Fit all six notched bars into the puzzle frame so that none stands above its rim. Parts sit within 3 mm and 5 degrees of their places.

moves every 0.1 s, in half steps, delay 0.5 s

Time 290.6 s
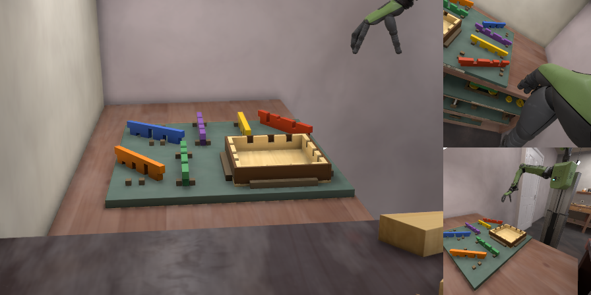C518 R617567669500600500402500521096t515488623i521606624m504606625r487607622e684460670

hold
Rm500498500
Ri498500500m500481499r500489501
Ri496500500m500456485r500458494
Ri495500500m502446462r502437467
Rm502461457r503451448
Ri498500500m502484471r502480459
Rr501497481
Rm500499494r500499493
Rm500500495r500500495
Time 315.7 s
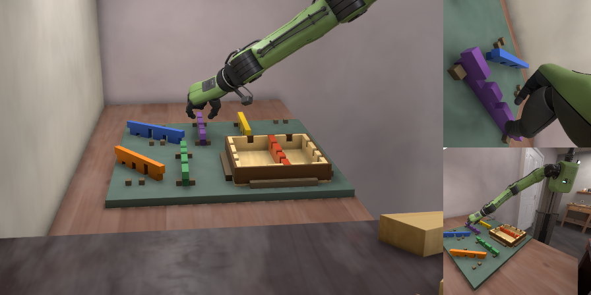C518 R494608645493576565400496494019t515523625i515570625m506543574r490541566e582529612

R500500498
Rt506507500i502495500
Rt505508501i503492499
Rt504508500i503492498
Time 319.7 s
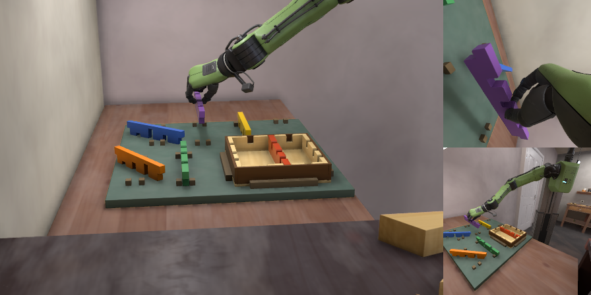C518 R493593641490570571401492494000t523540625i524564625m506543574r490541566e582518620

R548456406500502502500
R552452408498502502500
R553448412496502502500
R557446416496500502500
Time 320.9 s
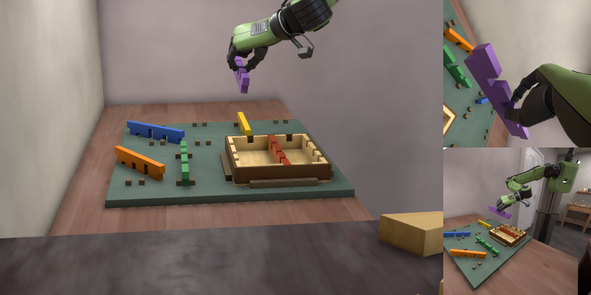C518 R522559582486571569401483497000t523540625i524564625m506543574r490541566e579516619

hold
R500500498500500500500
R500504498e500508500
R500516500e500518500
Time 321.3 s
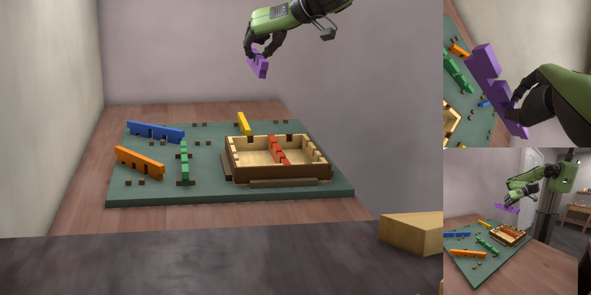C518 R528553577484573566402482496000t523540625i524564625m506543574r490541566e579518617

R500528500e500530500
R500538500e500538500
R500548498e502544500
R500556498e504548500
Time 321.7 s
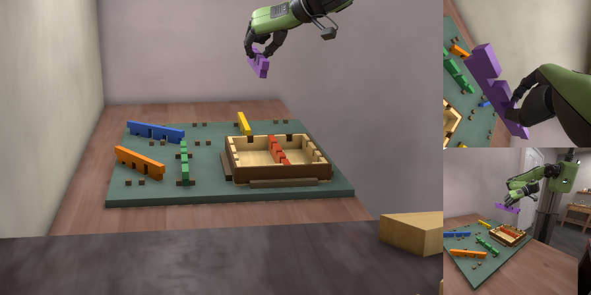C518 R528554577484573566402483496000t523540625i524564625m506543574r490541566e579519617

R502550498e502546500
R502546498e500544500
R500542498e500544500
R500546498e500546500
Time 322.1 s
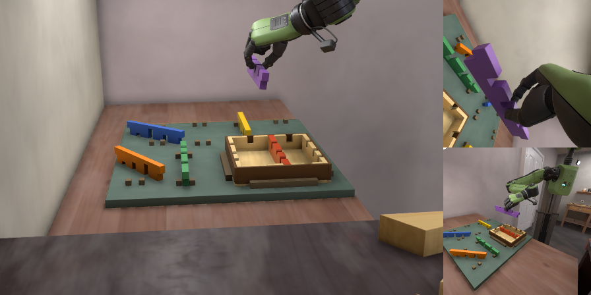C518 R528562577484573566402483496000t523540625i524564625m506543574r490541566e579526617

R500544498e500546500
R502546498e500546500
R500546498e500546500
R500546498e500546500
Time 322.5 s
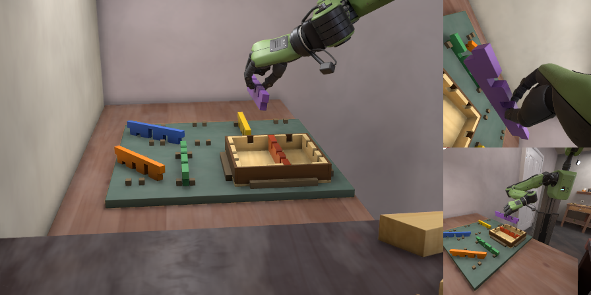C518 R528573577484574566402483496000t523540625i524564625m506543574r490541566e579536618

R500542498e500544500
R502544498e500544500
R500544498e500546500
R500540498e498546498
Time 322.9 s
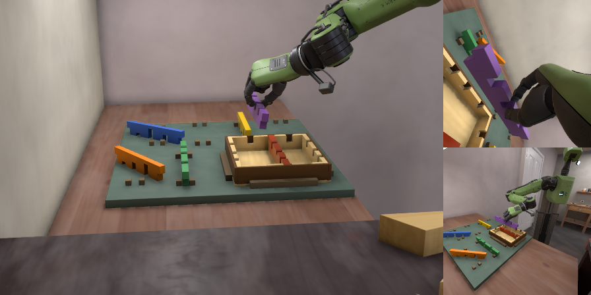C518 R528582577485574566402483496000t523540625i524564625m506543574r490541566e579544618

R500530498e496542498
R500518498e498528498
R500508498
hold
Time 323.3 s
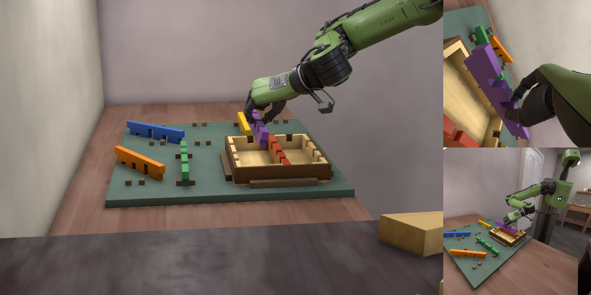C518 R528592577484574566402483496000t523540625i524564625m506543574r490541566e579554618

R502500500
hold
R500500500
hold
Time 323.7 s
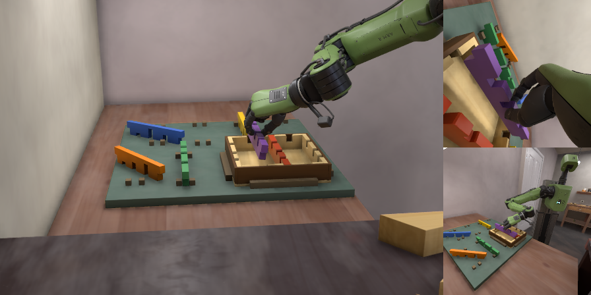C518 R528598576484573566402483496000t523540625i524564625m506543574r490541566e579563617

R500502500
R500504500500500498500
R498506498502502494500
R498510498503502492500
R498514498503500492500
R498516500503500492500
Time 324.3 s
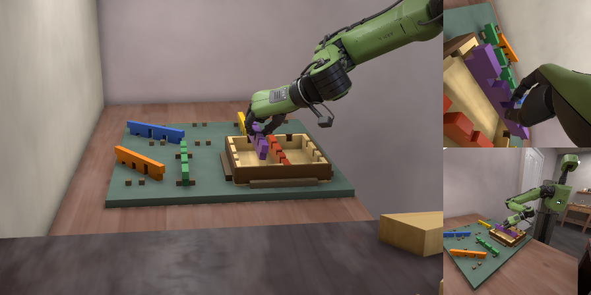C518 R528598577484573566402483496000t523540625i524564625m506543574r490541566e579562617

R498516500500500494500
R498516500498500496500
R500516500498500496500
R500516500
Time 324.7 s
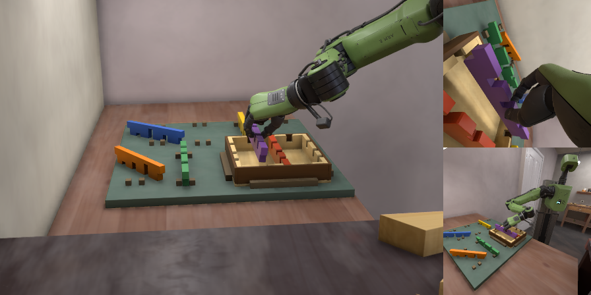C518 R528599576488573567401486497000t523540625i524564625m506543574r490541566e580565616

R500516500498500496500
R500518500
R500518500498500496500
R500516500
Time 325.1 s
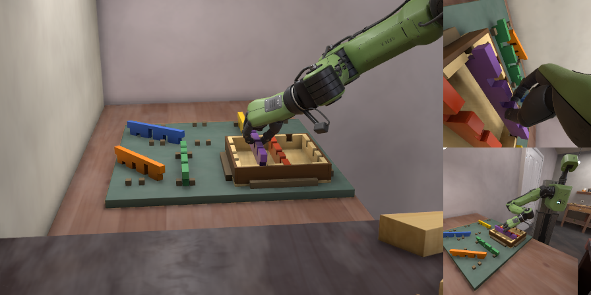C518 R527603576491573567400491497000t523540625i524564625m506543574r490541566e581569615

R500512498498500498500
R500508498
hold
R500502500
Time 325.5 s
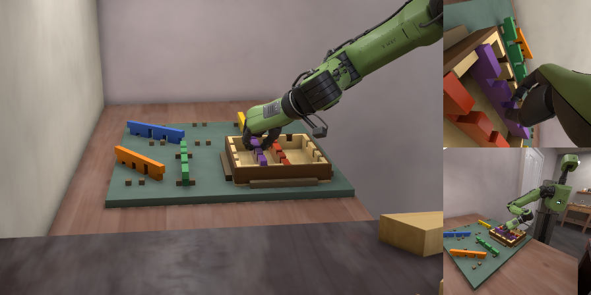C518 R527607577494574567400494497000t523540625i524564625m506543574r490541566e583571614

hold
hold
Rt500501500i500495499
Rt500499500i500499500
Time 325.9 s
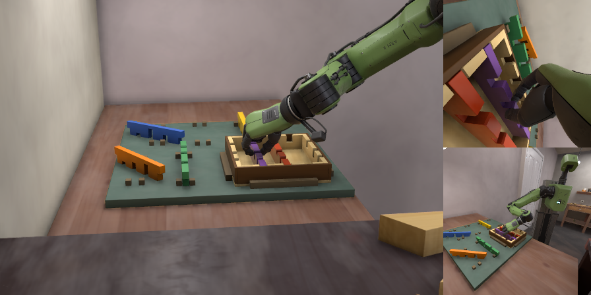C518 R527609576495575566400496497000t522540625i524564624m506543574r490541566e583572614

Rt500499500i500501500
R500500500t500498499i500503500
R496488498502500502500t501497499i501504500
R488474497504500502500t499491500i499508501
R468460493506498504500t496487500i496507501
R449450490504498506500t494489500i493504500
R425452488501498508500t495494500i495500500
R404460490498498506500i496497500
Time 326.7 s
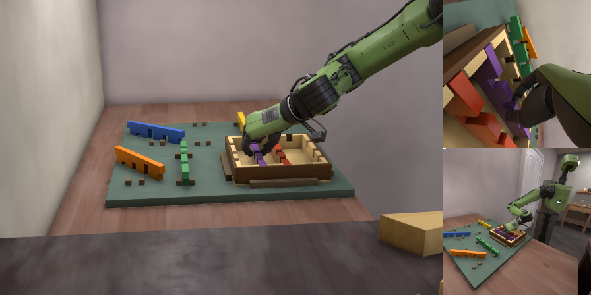C518 R527609576495575566400496497003t522537625i524566625m506543574r490541566e583572614

R394480493494498504500
R392502495490498501500i498498500
R404520498488496499500i499499500
R422528498490496499500
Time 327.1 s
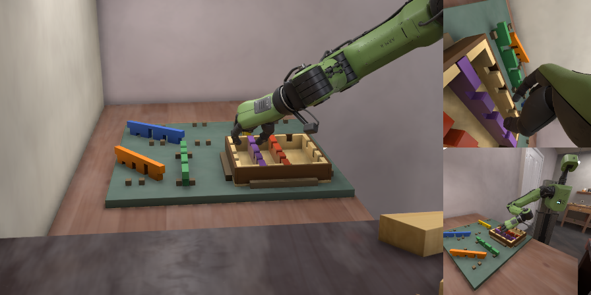C518 R518600575491573568400492496020t517524625i519574625m506543574r490541566e577571609

R450530500492496501500
R472526500494498502500
R488516501
hold
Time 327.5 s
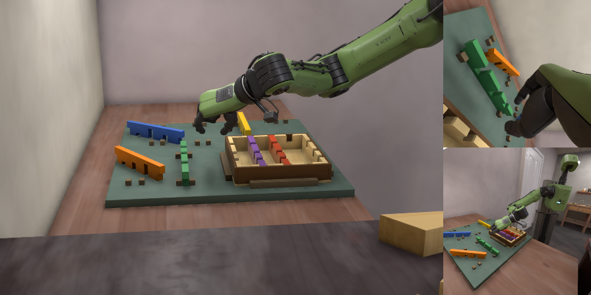C518 R495597573490576564401491495019t516523625i516571626m506543574r490541566e571574599

hold
R502500498500500500500
R500502498
R500508498
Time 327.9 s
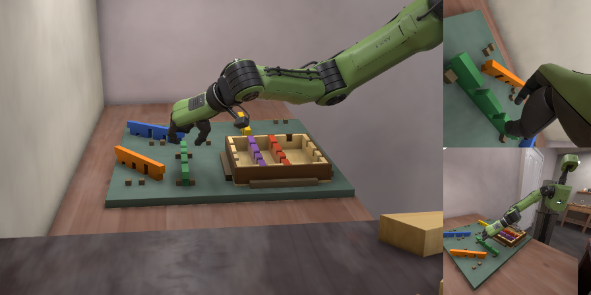C518 R485603573490580559401491494019t516523625i515571626m506543574r490541566e570576595

R500514500498500500500
R500524500498498500500
R500530500496498500500
R502526500
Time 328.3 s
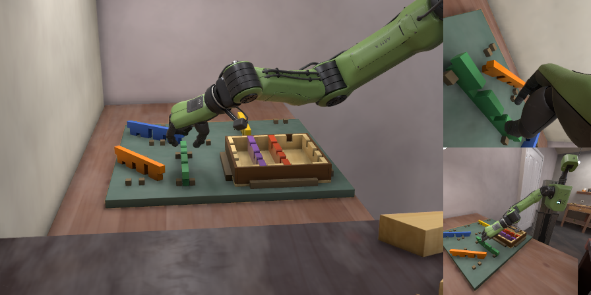C518 R485604573489580559401491494019t516523625i515571626m506543574r490541566e570576595

R502518500498500500500
hold
hold
hold
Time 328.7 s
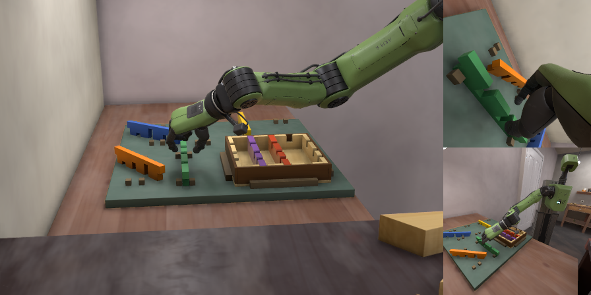C518 R485609573489581557401491493019t516523625i515571626m506543574r490541566e571577595

hold
Rt506508500i503494500
Rt505507501i503492499
Rt504508500i503492498
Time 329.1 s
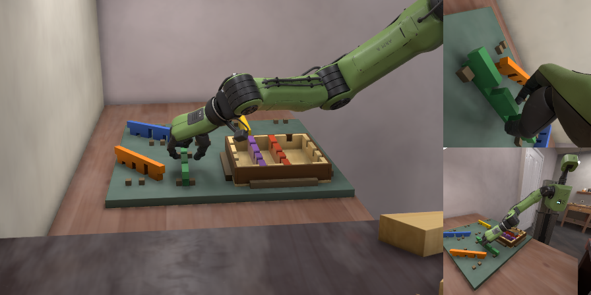C518 R486611573489582556401491493019t516523625i515571626m506543574r490541566e572578595

Rt501509499i502492498
Rt501510499i502492498
Rt501508499i502492497
Rt501510498i501492497
Rt501513497i501492497
Rt502514496
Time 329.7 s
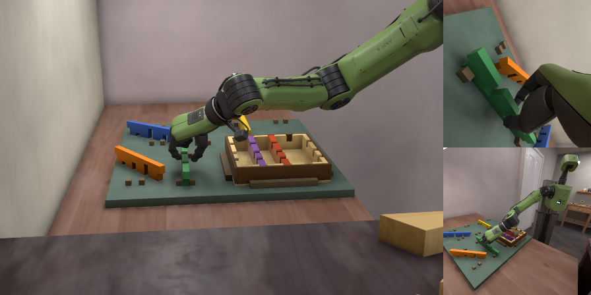C518 R486611573489582556401491493008t520530625i518563625m506543574r490541566e572578595

Rt502515495
hold
Rt502515496
hold
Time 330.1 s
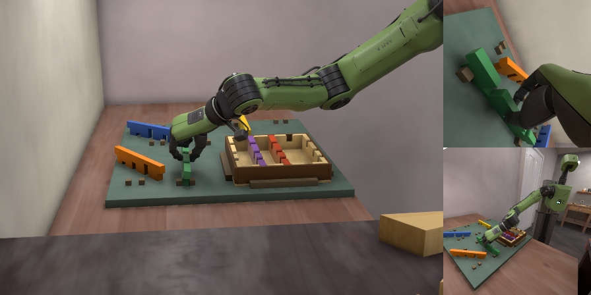C518 R486611573489582556401491493002t521535625i521560624m506543574r490541566e572578595

R500492498
R500480498502500500500
R498462500504500502500
R498450500506500502500
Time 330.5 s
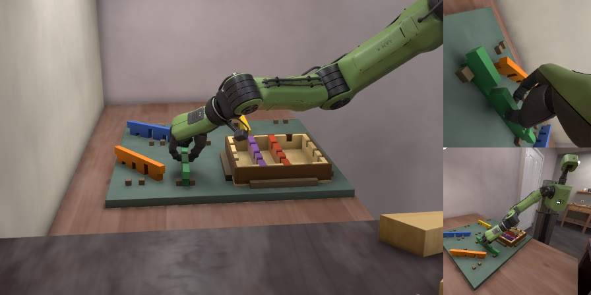C518 R486611573489582556401491493000t522538625i523563624m506543574r490541566e572578595

R500444500506502500500
R502448500506502500500
R502460500
R500472500502502500500
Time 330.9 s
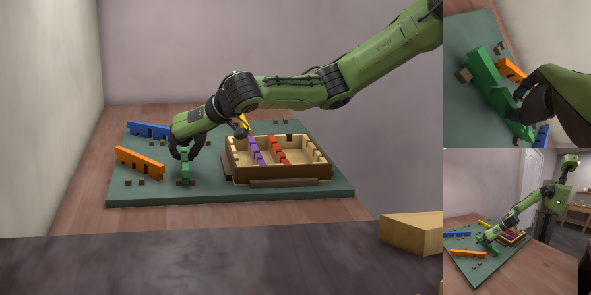C518 R486608573489581557401491494000t522539625i523563625m506543574r490541566e571577595

R500486500502500500500
hold
hold
hold
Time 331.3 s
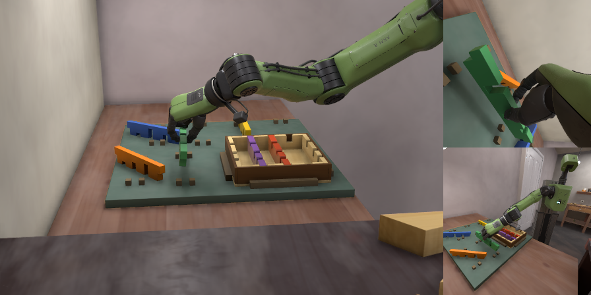C518 R485597573489578561401490494000t523539625i523564625m506543574r490541566e568574595

B500500504
B500500514
B500500529
R500498496 B500500544
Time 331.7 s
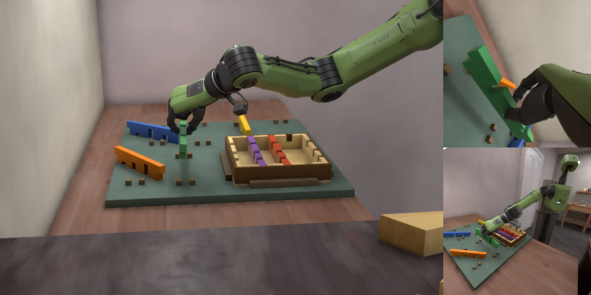C518 R485594573489578562401490494000t523539625i523564625m506543574r490541566e568573595

B500500557
B500500565
R502498498500500500500 B500500569
B500500570
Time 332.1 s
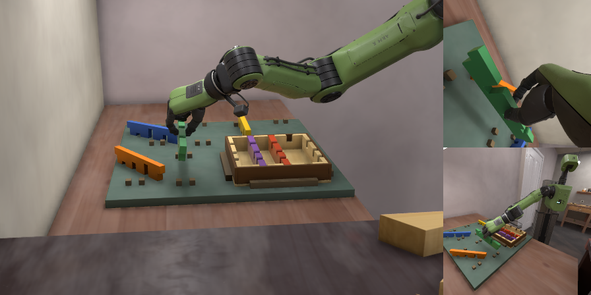C518 R484594565486578561401490490000t523539625i523564625m506543574r490541566e565573590

B500500569
B500500564
B500500555
R500500500 B500500543
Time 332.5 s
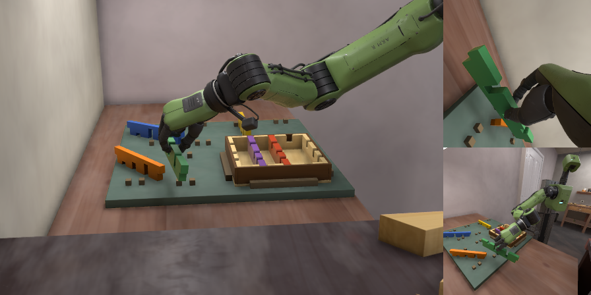C518 R483594529475578557405490471000t523539625i523564625m506543574r490541566e558573569

B500500529
R500500502 B500500514
R500500504 B497500504
B488500504
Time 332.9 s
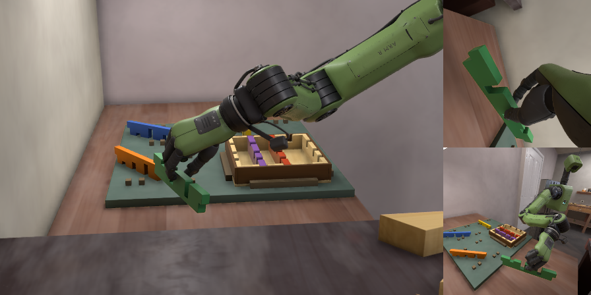C518 R489594493464578552412491453000t523539625i523564625m506543574r490541566e554573547

B478500509
B467500514
B458499518
B450499522
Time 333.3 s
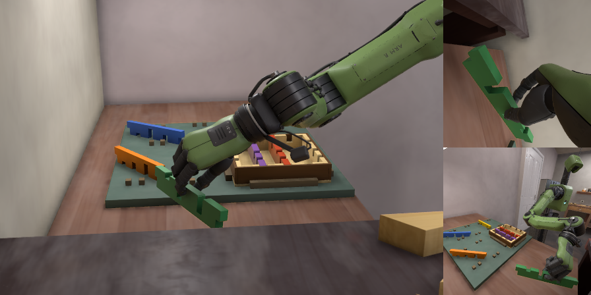C518 R491594483461578550415491448000t523539625i523564625m506543574r490541566e554573541

R502498500 B444499524
B439499525
B435498528
B434498529
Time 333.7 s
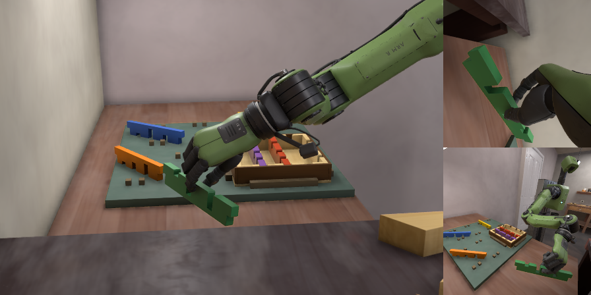C518 R498594489459578548417491445000t523539625i523564625m506543574r490541566e558573549

B434498528
B435498527
B439498525
B444499523
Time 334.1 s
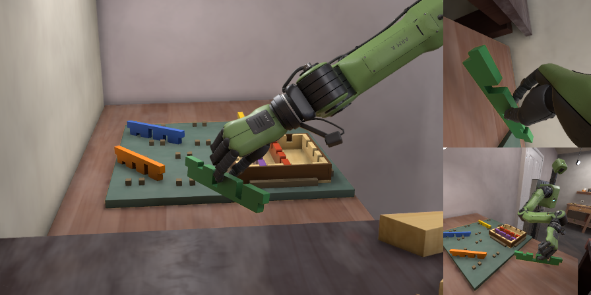C518 R508594499456578545421491440000t523539625i523564625m506543574r490541566e563573561

B450499520
B458499518
R498500498 B467499514
B477500509
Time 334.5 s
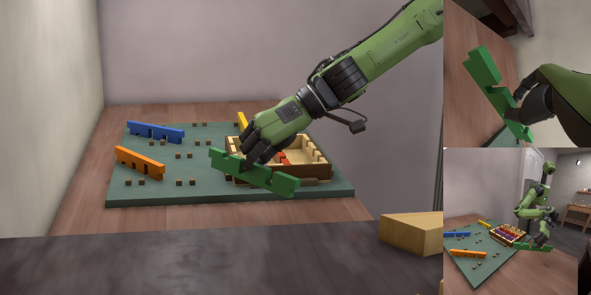C518 R521594513452578541427490433000t523539625i523564625m506543574r490541566e570573579

B487500504
R500502498 B496500499
B500500487
B501500471
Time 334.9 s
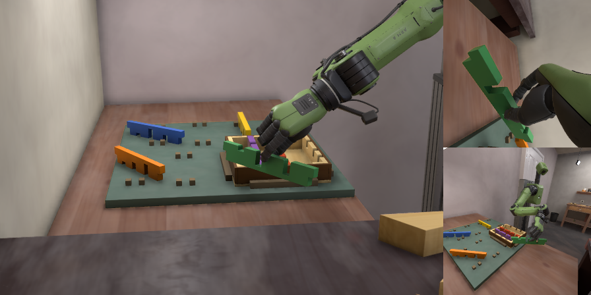C518 R529594525450578538431490428000t523539625i523564625m506543574r490541566e575573596

R500498504500502500500 B501500454
R498498506 B500500443
B500500435
R500500500 B500500432
